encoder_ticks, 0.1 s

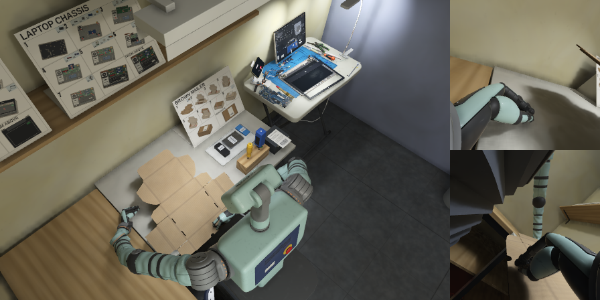R joints 32 51 -79 111 23 7 8, 286 -17 1, 12 58 -81, 17 79 59, 0, tips 9 36 102, 19 38 104, 3 43 105. L joints 59 40 -94 39 28 47 107, 623 215 18, 10 -92 -37, -99 -11 1, 0, tips 10 -35 105, 18 -42 105, 3 -42 106. Torso joints 250. Base. Camera -245 435 1597, 43 -40 -81, -68 -74 1
2418,2625,1146,3312,2313,2131,2142,0,9,36,102,19,38,104,3,43,105,2715,2508,976,2489,2371,2586,3264,0,10,-35,105,18,-42,105,3,-42,106,250,0,0,2048

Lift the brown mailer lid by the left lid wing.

2419,2624,1145,3308,2314,2131,2143,0,10,36,102,20,40,105,3,41,105,2713,2510,1001,2540,2394,2531,3245,0,11,-36,105,18,-41,105,3,-41,105,249,0,0,2048
